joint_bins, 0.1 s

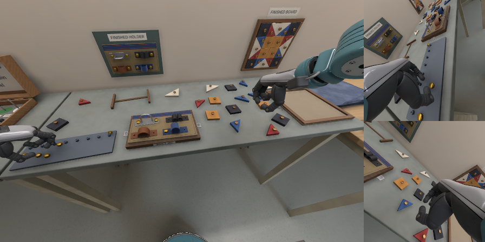R joints 142 78 -107 132 79 -77 55, 473 -309 132, 0 0 -100, 100 0 0, 4, tips 18 33 107, 18 61 108, 6 44 74. L joints 108 90 -94 107 110 -58 -34, 476 405 29, 0 0 -100, -71 71 0, 11, tips 18 -29 106, 17 -66 108, 6 -43 75. Torso joints 178. Base. Head -9 46. Camera 206 -12 381, 69 -11 -72, -15 -99 0

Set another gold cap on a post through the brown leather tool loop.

128 128 128 128 128 128 128 11 128 128 128 128 128 128 128 128 128 126 128 126 129 127 132 128 31 128 128 128 128 128 128 128 128 128 128 128 128 128 128 128
